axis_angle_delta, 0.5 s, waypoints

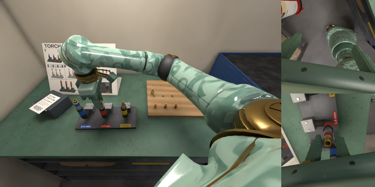R 505 -124 162, 0 -3 -100, -81 59 -1, 27. L 383 290 298, 0 0 -100, 0 -100 0, 110. Base. Head -40 44. Camera 156 -53 512, 55 -46 -69, -64 -77 0

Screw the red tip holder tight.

right position: 0.0 0.0 0.0; rotation: 0.00 0.02 1.00 28.9; gripper: 0.0
left position: 0.0 0.0 0.0
base: 0.0 0.0 0.0
